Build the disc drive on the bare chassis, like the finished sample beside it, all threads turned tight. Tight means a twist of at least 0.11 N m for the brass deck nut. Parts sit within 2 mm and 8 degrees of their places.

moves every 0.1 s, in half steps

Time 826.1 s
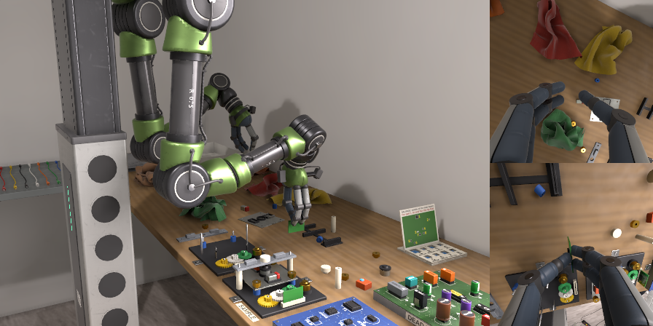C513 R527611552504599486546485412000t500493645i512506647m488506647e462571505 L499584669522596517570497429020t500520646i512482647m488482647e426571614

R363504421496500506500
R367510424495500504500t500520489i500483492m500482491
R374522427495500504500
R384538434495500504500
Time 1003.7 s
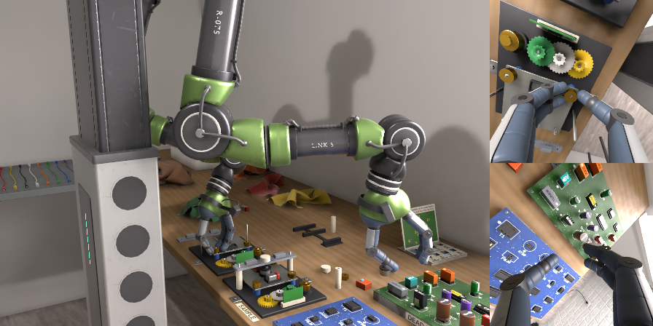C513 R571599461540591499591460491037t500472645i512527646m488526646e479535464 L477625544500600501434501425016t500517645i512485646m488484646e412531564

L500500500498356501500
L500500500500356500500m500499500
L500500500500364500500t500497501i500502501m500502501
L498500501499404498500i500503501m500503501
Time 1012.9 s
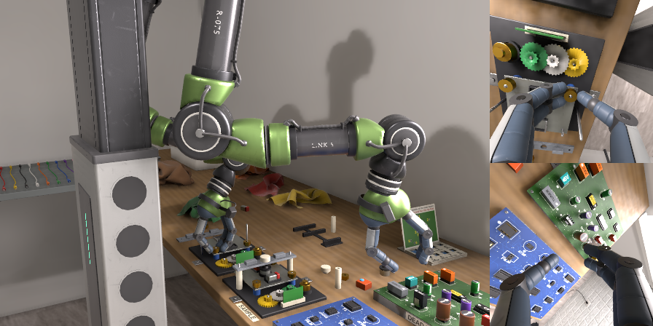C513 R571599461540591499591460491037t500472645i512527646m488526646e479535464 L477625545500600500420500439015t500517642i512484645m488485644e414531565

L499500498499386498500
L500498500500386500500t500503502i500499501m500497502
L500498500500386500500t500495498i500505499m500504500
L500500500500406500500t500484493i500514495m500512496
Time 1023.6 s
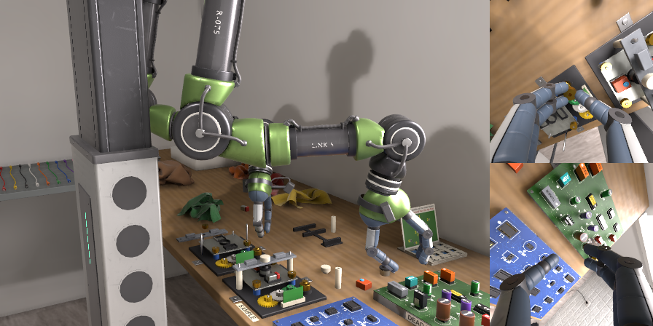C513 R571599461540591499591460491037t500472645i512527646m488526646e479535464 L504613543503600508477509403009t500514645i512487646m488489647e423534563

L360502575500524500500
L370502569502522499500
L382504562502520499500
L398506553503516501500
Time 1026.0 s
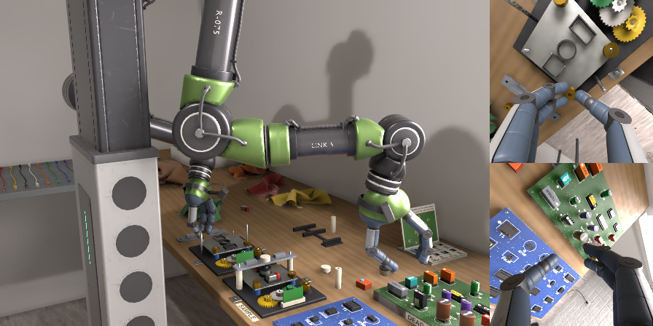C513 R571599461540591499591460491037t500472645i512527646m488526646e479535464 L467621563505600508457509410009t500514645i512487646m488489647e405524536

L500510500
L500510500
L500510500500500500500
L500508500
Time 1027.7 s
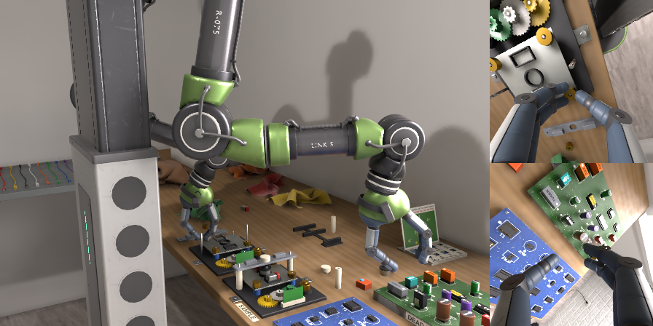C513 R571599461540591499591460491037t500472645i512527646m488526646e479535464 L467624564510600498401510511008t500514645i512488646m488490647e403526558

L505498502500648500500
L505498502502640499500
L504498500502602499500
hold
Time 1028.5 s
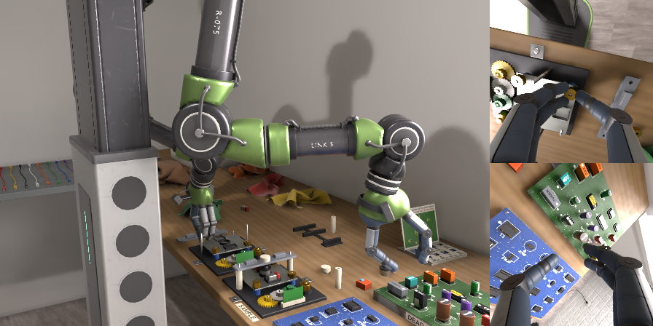C513 R571599461540591499591460491037t500472645i512527646m488526646e479535464 L467624564505600492444509583008t500514645i512488646m488490647e402525572

hold
L501500497510498504500t500494498i500504499m500504498
L500500496516494509500t500501500i500501500m500501500
L499500496516492509500t500502500i500499500m500499500
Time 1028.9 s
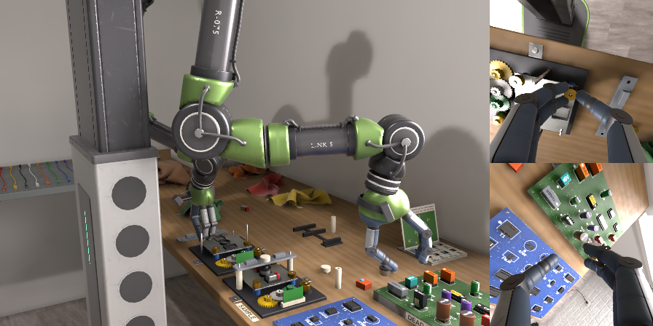C513 R571599461540591499591460491037t500472645i512527646m488526646e479535464 L467624564502600497443504582010t500516645i512488646m488489647e404526575

L499502498509486507500t500502500i500497500m500497500
L497502499504452505500t500503500i500496500m500496500
L497500497501410502500t500506500i500493500m500490500
L497500497500378500500i500494500
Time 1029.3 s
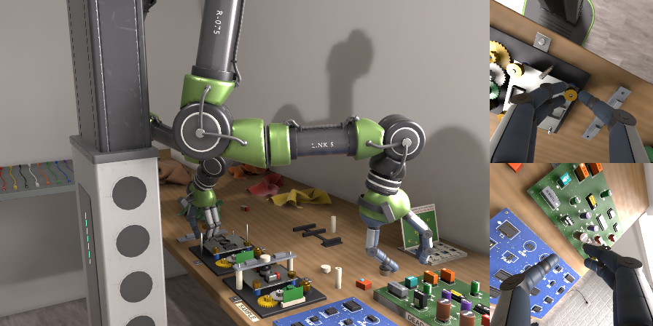C513 R571599461540591499591460491037t500472645i512527646m488526646e479535464 L467625564500600500420500560021t500520645i512483646m488483647e407528572

L499500496500364500500t500502500
L499500496500358500500m500498500
L501498497498356501500t500500501
L501498497498356501500
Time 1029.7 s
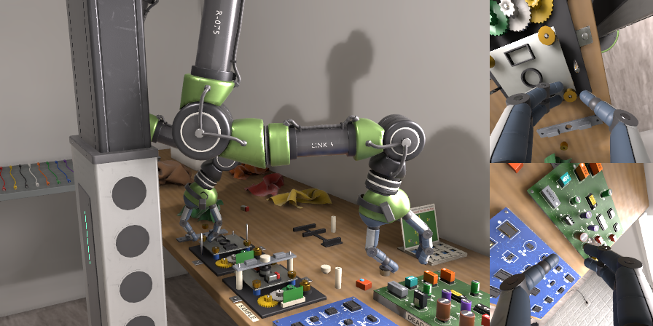C513 R571599461540591499591460491037t500472645i512527646m488526646e479535464 L467625563501600500401501484025t500522645i512480646m488479647e408529557

L502500499498356501500t500498500i500502500m500503499
L501500497500356500500t500496499m500504499
L502500499500364500500t500496500m500504500
L500498500500406500500t500495500i500504500m500504500
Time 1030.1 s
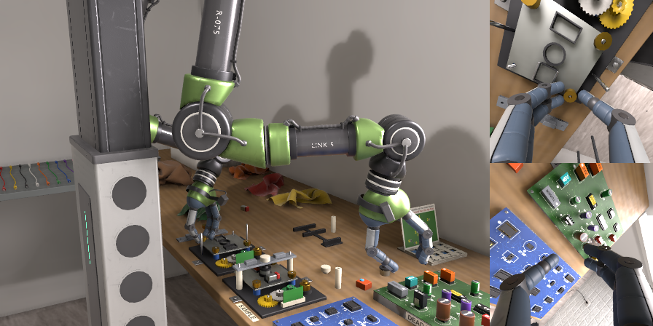C513 R571599461540591499591460491037t500472645i512527646m488526646e479535464 L467625563500600500443500418019t500518645i512481646m488482646e411528541

L500498500498460501500t500496500m500504500
L497500499500530500500t500495500i500504500m500505500
L498500501500588500500t500495500i500504500m500501500
L496500501500624500500t500501500i500504500m500499500
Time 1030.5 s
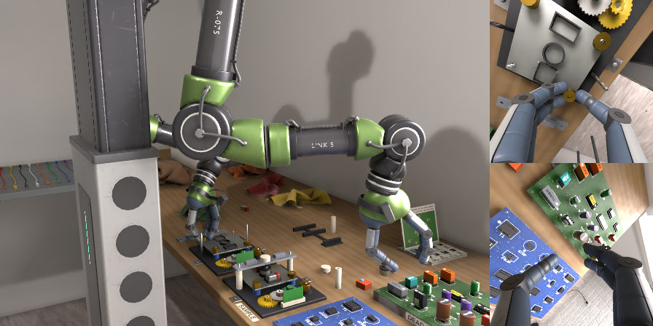C513 R571599461540591499591460491037t500472645i512527646m488526646e479535464 L467625563500600500429500429012t500515646i512486646m488485647e411528541

L499500503500638500500t500501500i500504501
L499500503500642500500i500504501
L499500503501644502500t500497499i500501499m500502499
L499500503501644502500t500491497i500504497m500506498
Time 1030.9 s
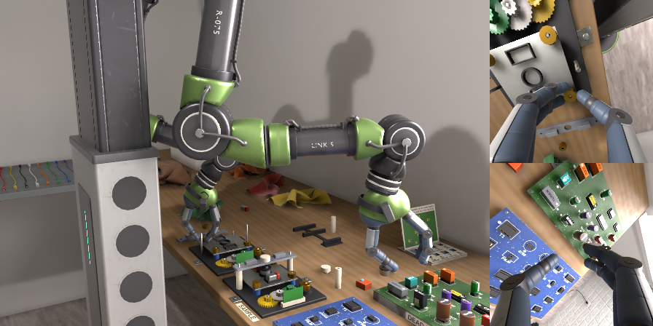C513 R571599461540591499591460491037t500472645i512527646m488526646e479535464 L467625563500600500400500503012t500516646i512488647m488485646e408529556

L499500503501644502500t500487495i500507496m500509497
L501498502500644500500t500487494i500508496m500509497
L501498502500636500500t500492497i500505498m500505498
L503498501500596500500t500498500i500501500m500501500
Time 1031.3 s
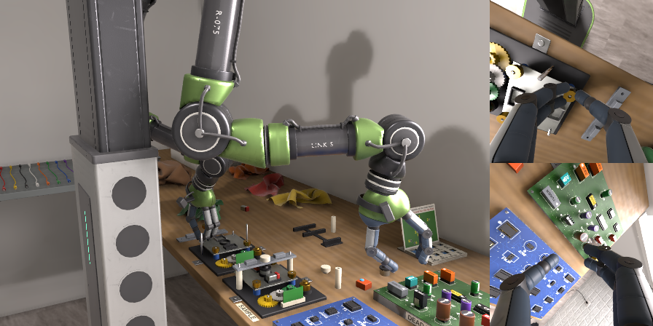C513 R571599461540591499591460491037t500472645i512527646m488526646e479535464 L467625564500600500432500573009t500514645i512489646m488486646e407528572

L502498499500542500500t500501500i500499500m500499500
L501498497502470499500t500503500i500498500m500497500
L499500498502412499500t500504500i500497500m500496500
L499500498500376500500i500497500
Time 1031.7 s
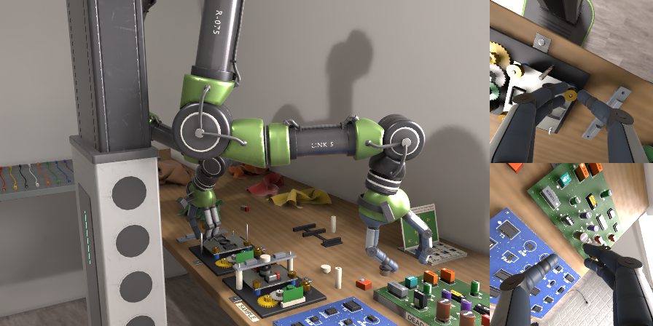C513 R571599461540591499591460491037t500472645i512527646m488526646e479535464 L467625564500600500421500561016t500518646i512486646m488483646e407528572

L499500496500362500500m500499500
L499498496500358500500i500498500m500501500
L501498497500356500500i500498500m500501500
L501500497498356501500m500500501
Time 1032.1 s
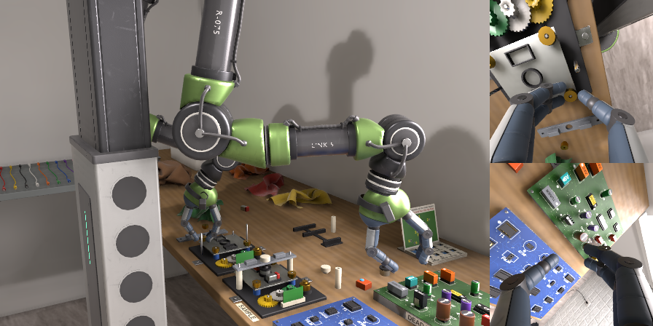C513 R571599461540591499591460491037t500472645i512527646m488526646e479535464 L467625563501600501401501484018t500519646i512484646m488483646e408529557

L501500497498356501500i500498501
L501500497498356501500
L502498499500364500500t500495500i500503501m500504500
L500498500500404500500i500505500m500506500
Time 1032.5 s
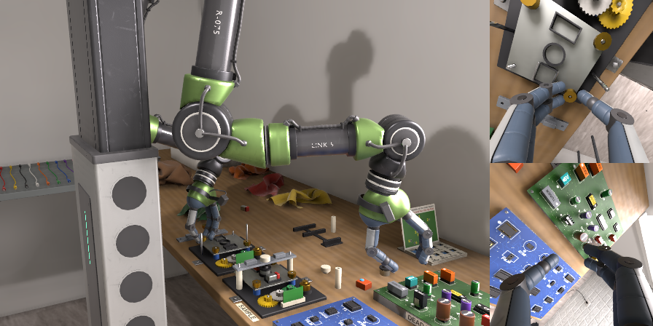C513 R571599461540591499591460491037t500472645i512527646m488526646e479535464 L467625563500600500443500418016t500517646i512484647m488484647e411528542

L500500500500458500500t500495500i500506500
L498500501500530500500t500500499i500506500m500501500
L498500501500588500500i500506500m500501499
L496500501500624500500i500506499
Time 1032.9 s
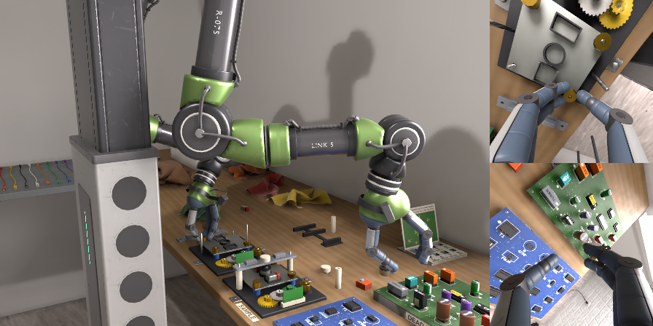C513 R571599461540591499591460491037t500472645i512527646m488526646e479535464 L467625563500600500430501429012t500516645i512489647m488485647e411528541

L496500501500638500500t500497500i500502499m500504499
L496500501500644500500t500492498i500506497m500507498
L496500501501644502500t500490496i500508496m500509497
L499500503501644502500t500491496
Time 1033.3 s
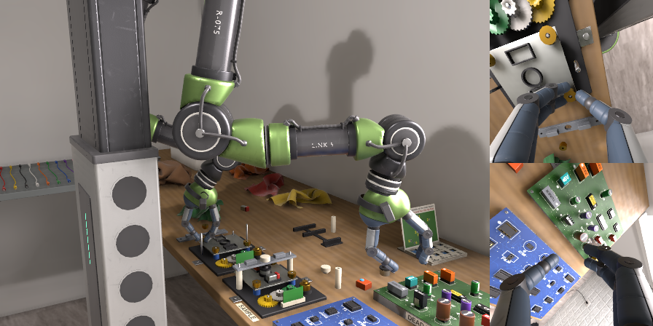C513 R571599461540591499591460491037t500472645i512527646m488526646e479535464 L467625563501600500400501503009t500514645i512490647m488487647e408529556

L499500503501644502500i500509496
L501498502500644500500t500491497
L501498502500636500500
L501498502500598500500m500508497
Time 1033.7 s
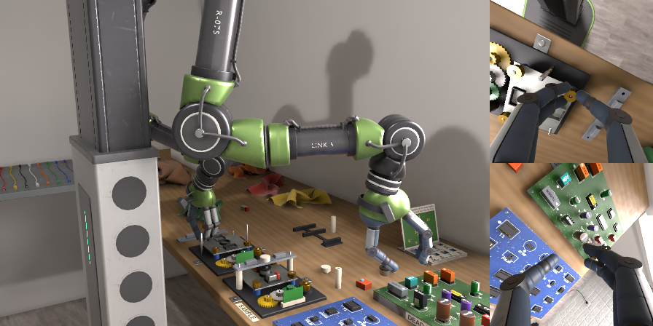C513 R571599461540591499591460491037t500472645i512527646m488526646e479535464 L467625564500600500432501573009t500515645i512490647m488488647e407528572

L501498502500554500500t500490496
Lt500490496
L500498500502506499500t500489495i500510496m500509497
Lt500488495i500511495m500510496
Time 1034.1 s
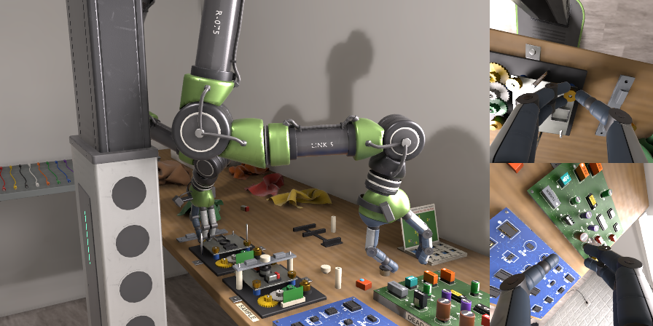C513 R571599461540591499591460491037t500472645i512527646m488526646e479535464 L467625564500600500445500583008t500514645i512490647m488488647e407527577

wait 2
Li500511496
L500498500500498500500t500494498i500506498m500505498
L500498500500494500500t500501500i500501500m500501500
L500500500500492500500t500502500i500499500m500498500
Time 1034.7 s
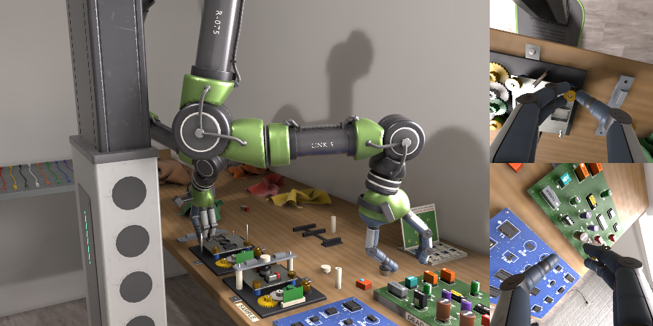C513 R571599461540591499591460491037t500472645i512527646m488526646e479535464 L467625564500600500444500583009t500515645i512489647m488487647e407527577

L500500500500492500500t500503500i500497500m500497500
L500500500500470500500t500503500i500496500m500496500
L500500500500432500500t500506500i500490499m500493500
L499500498500394500500t500504500
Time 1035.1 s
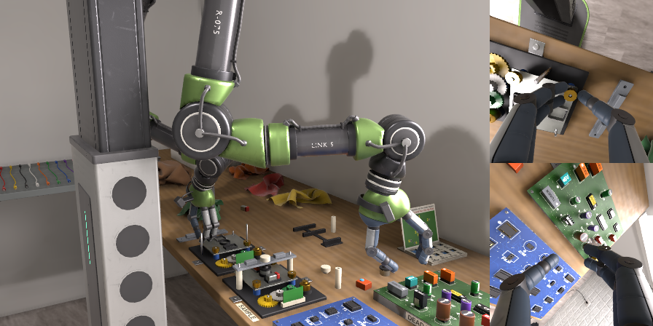C513 R571599461540591499591460491037t500472645i512527646m488526646e479535464 L467625564500600500431500572018t500519645i512485647m488483647e407527574

L499500498500370500500i500494500
L499498496498360501500
L499498496498356501500
L501498497498356501500t500501500
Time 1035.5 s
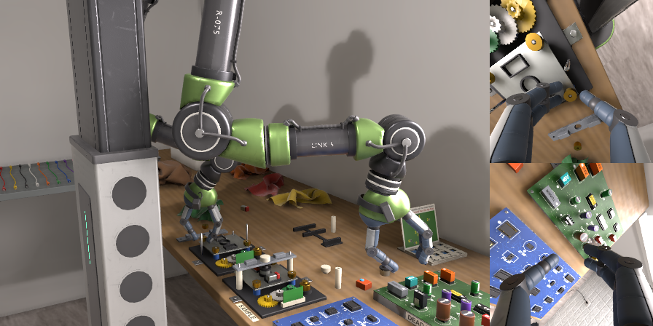C513 R571599461540591499591460491037t500472645i512527646m488526646e479535464 L467625563501600500400501504025t500521645i512479647m488479647e408529558

L501500497500356500500
L502500499501356502500t500499500i500502500m500502500
L502500499500356500500t500494499i500505499m500505499
L502498499498382501500t500496501i500506500m500505500
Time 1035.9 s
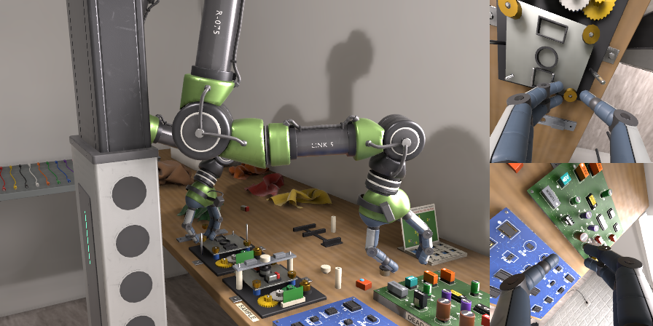C513 R571599461540591499591460491037t500472645i512527646m488526646e479535464 L467625563500600500429500429023t500520645i512480647m488480647e411528543

Lt500496501i500505500m500505500
L497500499500496500500t500496500i500505500m500505500
L497500499500562500500t500494500i500505500m500505500
L496500501500608500500t500494500i500505500m500501500
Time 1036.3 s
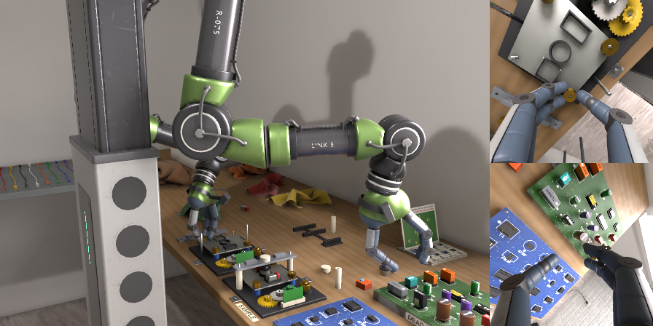C513 R571599461540591499591460491037t500472645i512527646m488526646e479535464 L467625563500600500443500418013t500515646i512486647m488485647e411528540

L497500503500632500500t500500499i500505500
L499500503500642500500t500498499i500501499m500502499
L499500503500644500500t500493497i500505498m500506498
L499500503501644502500t500489496i500507497m500508497
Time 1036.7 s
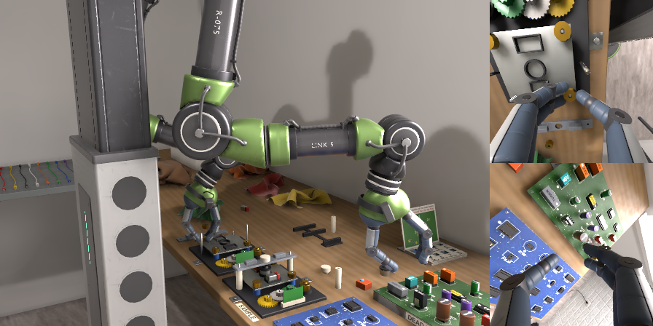C513 R571599461540591499591460491037t500472645i512527646m488526646e479535464 L467625563501600500402501482011t500515646i512488647m488486647e408529554

L499498503501644502500t500489496i500508497
L501498502500644500500
L501498502500644500500m500507498
L501498502500618500500t500495498i500504498m500504499
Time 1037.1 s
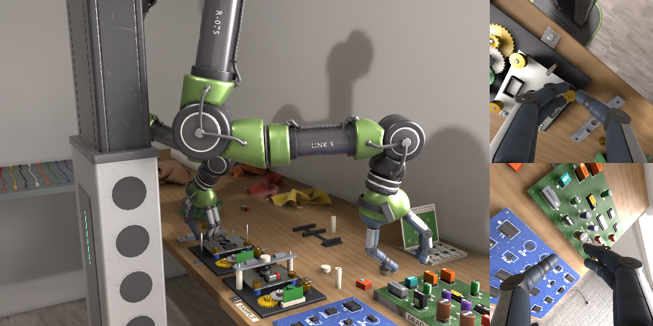C513 R571599461540591499591460491037t500472645i512527646m488526646e479535464 L467625564500600500420500560009t500514645i512488647m488487646e407528570

Lt500500499i500499500m500499500
L500500500502506499500t500502500i500498500m500498500
L499500498502440499500t500503500i500497500m500497500
L499500496500392500500t500504500i500497500m500496500
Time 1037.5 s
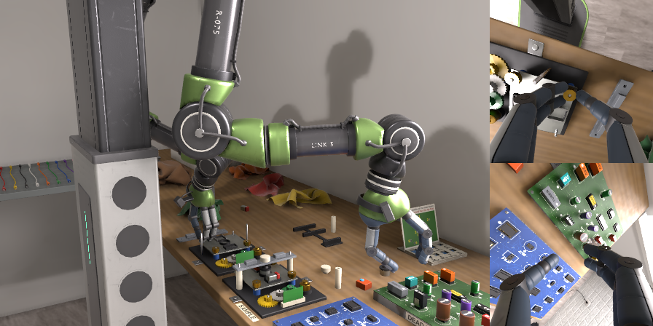C513 R571599461540591499591460491037t500472645i512527646m488526646e479535464 L467625564500600500432500573013t500516645i512486647m488485647e407527574

L500500496500366500500i500497500
L499498496500358500500i500497500m500499500
L499498498500356500500
L501498497498356501500
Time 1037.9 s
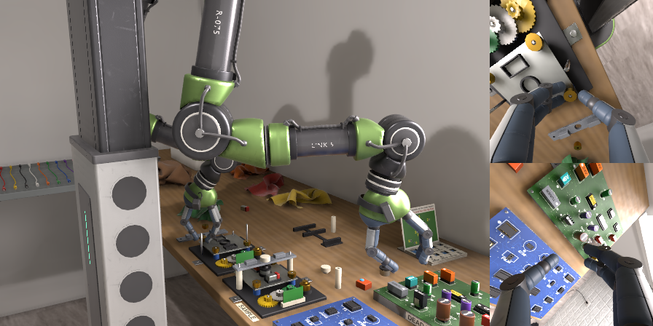C513 R571599461540591499591460491037t500472645i512527646m488526646e479535464 L467625563501600500400501504019t500519645i512483647m488482647e408529559

L502500499498356501500
L502500499498356501500
L501500497498356501500m500499500
L501498497500382500500t500496500i500506500m500505500
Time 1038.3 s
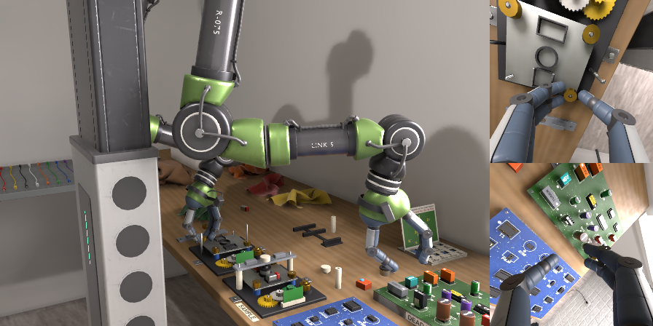C513 R571599461540591499591460491037t500472645i512527646m488526646e479535464 L467625563500600500429500429019t500519645i512482647m488482647e411528543

hold
L498500501500496500500t500496500i500506500m500505500
L498500501500562500500i500506499m500501499
L496500501500608500500t500501500i500506499m500501499
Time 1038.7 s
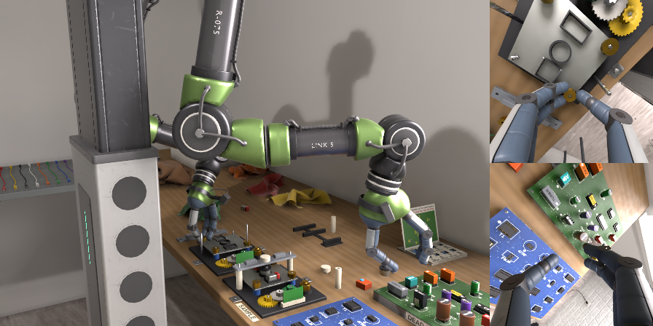C513 R571599461540591499591460491037t500472645i512527646m488526646e479535464 L467625563500600500442500418012t500516646i512488647m488485647e411528540

L496500501500632500500t500498499i500502499m500503499
L496500501501642502500t500493497i500504498m500507498
L498500501501644502500t500490497i500507497m500508498
L499500503501644502500i500508497
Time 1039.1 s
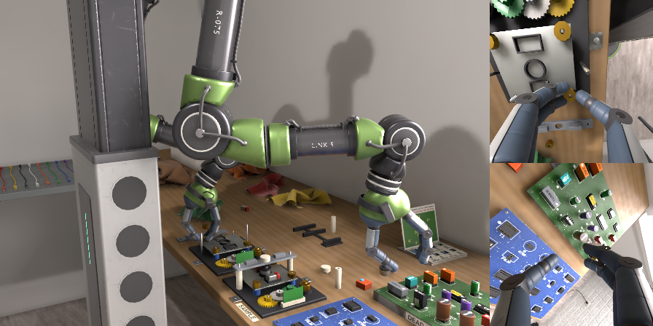C513 R571599461540591499591460491037t500472645i512527646m488526646e479535464 L467625563501600500402501482009t500515645i512489647m488487646e408529555

L499500503500644500500t500492497
L499500503500644500500
L501498502500644500500
L501498502501620502500
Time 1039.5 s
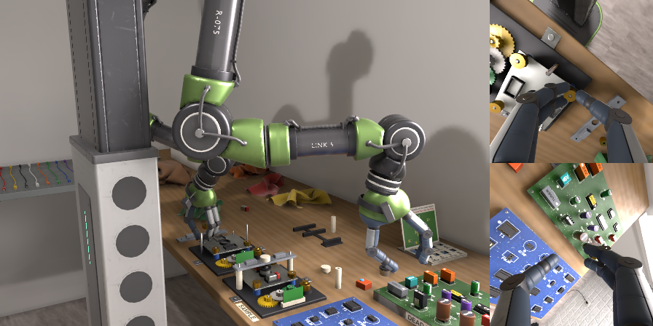C513 R571599461540591499591460491037t500472645i512527646m488526646e479535464 L467625564501600500420501560009t500514645i512489647m488488647e407528570

L501498502501576502500
hold
hold
Lt500491497i500509496m500508497
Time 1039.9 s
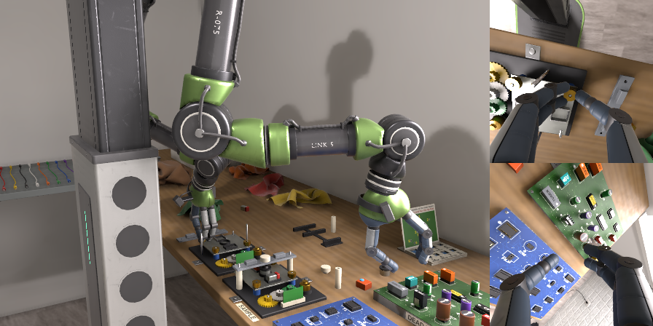C513 R571599461540591499591460491037t500472645i512527646m488526646e479535464 L467625564499600500444500583009t500514645i512489647m488488647e407527577

L500500500t500490496i500510496m500509496
Lt500494498i500506498m500505498
L500500500500496500500t500498499i500502499m500502499
L500500500500486500500t500501500i500499500m500499500
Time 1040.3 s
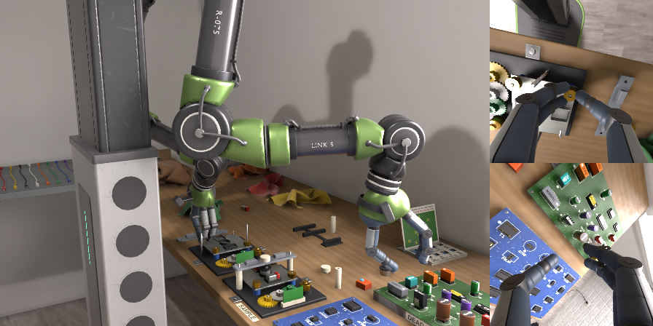C513 R571599461540591499591460491037t500472645i512527646m488526646e479535464 L467625564500600500443500582010t500515645i512488647m488487646e407527577

L499500498500450500500t500502500i500498500m500498500
L499500498500408500500t500503500i500497500m500497500
L499500496500376500500t500503500i500497500m500497500
L499498496500362500500i500497500m500497500
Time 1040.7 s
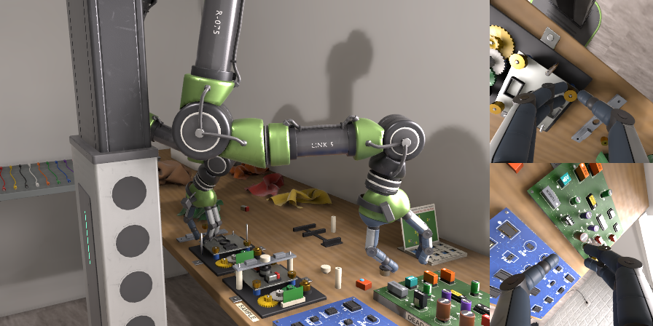C513 R571599461540591499591460491037t500472645i512527646m488526646e479535464 L467625564500600500410500544016t500518645i512485647m488484647e407528568

L499498496500356500500
L501498497500356500500i500497500
L501500497500356500500m500499500
L502500499500356500500
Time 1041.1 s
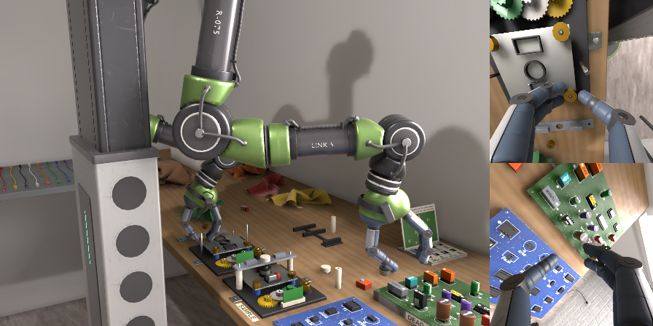C513 R571599461540591499591460491037t500472645i512527646m488526646e479535464 L467625563501600500407501464019t500519645i512482647m488482647e409529553

L502500499498356501500
L502498499498364501500t500497500i500505500m500504500
L500498500498404501500t500496500i500506500m500505500
L499500498500458500500t500496500i500506500m500505500
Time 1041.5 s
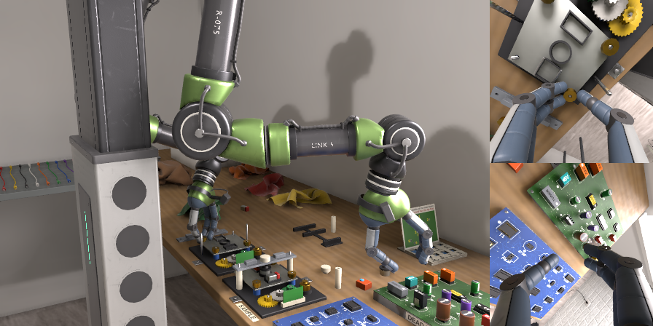C513 R571599461540591499591460491037t500472645i512527646m488526646e479535464 L467625563500600500451500413014t500516645i512486647m488485647e412528538

L497500499500530500500t500496500i500506500m500502500
L496500501500588500500t500501500i500506499m500500499
L496500501500624500500t500497499i500503499m500504499
L497500503500640500500t500492497i500505497m500508497
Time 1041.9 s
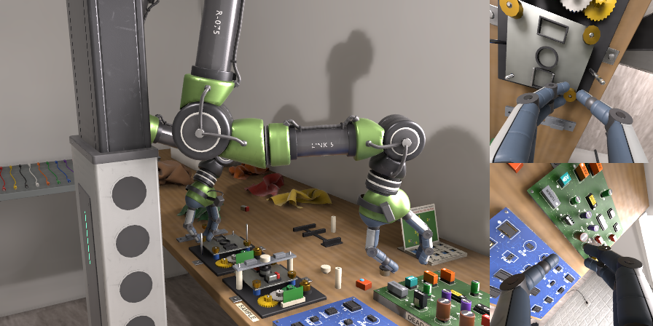C513 R571599461540591499591460491037t500472645i512527646m488526646e479535464 L467625563501600500417501444011t500515645i512489647m488486647e410528545

L498500501501644502500t500491496i500506497m500508497
L498500501501644502500
L499498503500644500500t500492497i500507497m500507498
L499498503500644500500
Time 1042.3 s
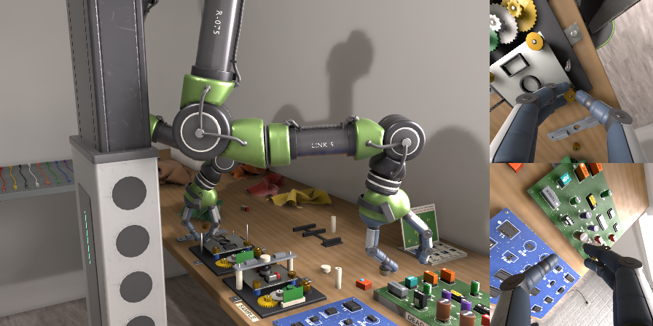C513 R571599461540591499591460491037t500472645i512527646m488526646e479535464 L467625563500600500403500523009t500514645i512489647m488487646e408529560

L501498502500644500500t500491497
L501498502502636499500t500493498i500506498m500505499
L501498502502596499500t500498499i500502499m500502499
L500498500500542500500t500501500i500499500m500499500
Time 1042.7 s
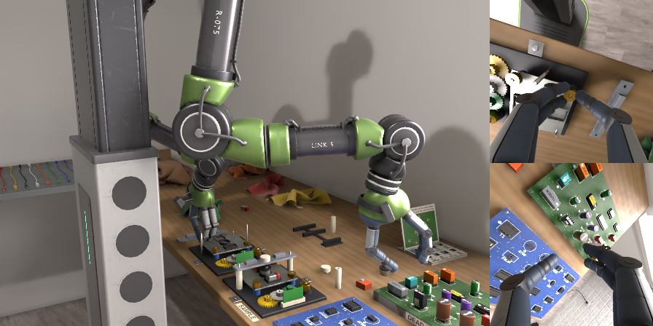C513 R571599461540591499591460491037t500472645i512527646m488526646e479535464 L467625564500600500440500580010t500515645i512488647m488487647e407527575

L500500500500470500500t500502500i500498500m500498500
L499500498500412500500t500503500i500497500m500496500
L499500496500376500500
L499500496501362502500
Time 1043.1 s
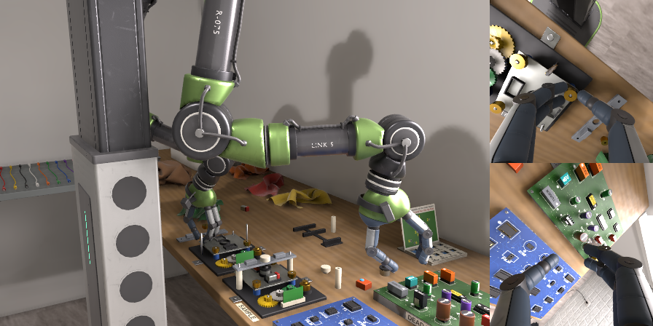C513 R571599461540591499591460491037t500472645i512527646m488526646e479535464 L467625563501600500410501544016t500518645i512485647m488483647e407528568

L499500496501356502500
L501498497498356501500i500497500
L501498497498356501500
L502498499500356500500
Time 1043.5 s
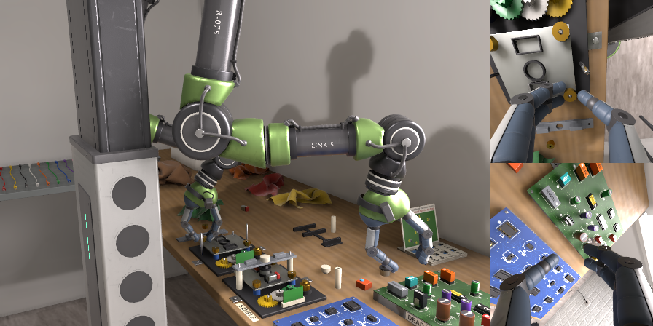C513 R571599461540591499591460491037t500472645i512527646m488526646e479535464 L467625563500600500407500464018t500518645i512483647m488483647e409529553

L501500497500356500500t500501500m500499500
L502500499500364500500t500497501i500505500m500504500
L502500499498404501500t500496501i500506500m500505500
L500498500498458501500t500496500i500506500m500505500
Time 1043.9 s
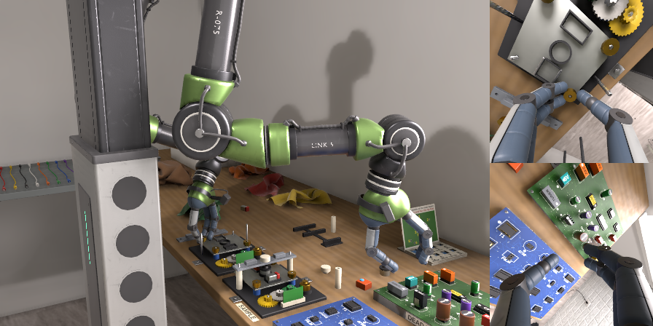C513 R571599461540591499591460491037t500472645i512527646m488526646e479535464 L467625563500600500451500413013t500516646i512487647m488485647e412528539

L497500499500530500500t500499500i500506500m500501500
L496500500500588500500i500506499
L496500501500624500500i500507499
L497500503500640500500t500496499i500503499m500504499
